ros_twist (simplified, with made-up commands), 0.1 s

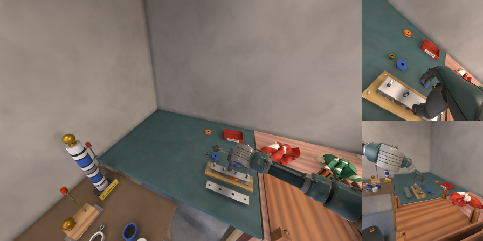R 543 -277 883, 0 0 -100, 91 -42 0, 56, tips 15 11 124, 24 82 125, 6 82 125, -10 40 66, -22 39 60. Base. Camera 141 -6 1453, 82 -1 -57, -2 -100 0

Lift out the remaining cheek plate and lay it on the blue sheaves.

twist: {linear: {x: -0.016, y: -0.013, z: -0.149}, angular: {x: 0.00, y: 0.00, z: 0.00}}
gripper: {position: 0.056}
thumb: {thumb_x: 0.000, thumb_y: 0.000, thumb_z: 0.000}
index: {index_x: 0.000, index_y: 0.000, index_z: 0.000}
middle: {middle_x: 0.000, middle_y: 0.000, middle_z: 0.000}
ring: {ring_x: 0.000, ring_y: 0.000, ring_z: 0.000}
little: {little_x: 0.000, little_y: 0.000, little_z: 0.000}
cmd_vel: {linear: {x: 0.000, y: 0.000}, angular: {z: 0.00}}
